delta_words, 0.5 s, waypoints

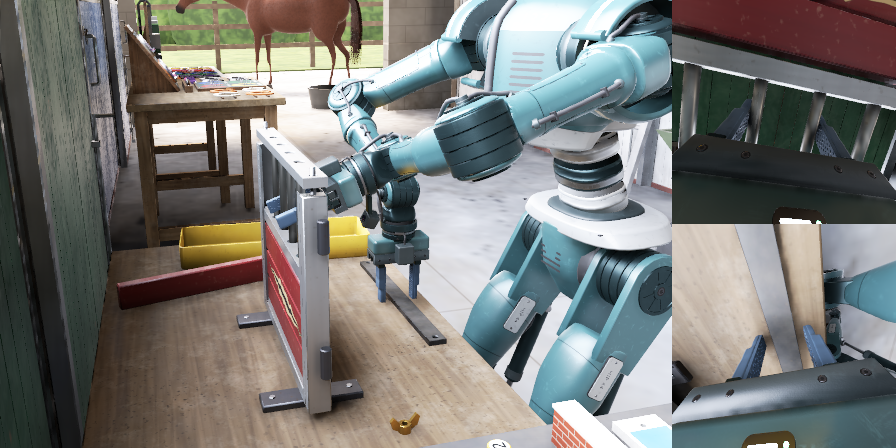R 113 538 1245, 0 100 1, 97 0 26, 54. L -92 302 1021, -91 34 -24, 25 -2 -97, 80. Base. Camera 552, 0 30 95, 100 1 0

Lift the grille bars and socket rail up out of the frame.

R up 1 tipaway 0 L up 14 away 1 tipleft 1 close 40 B500500500
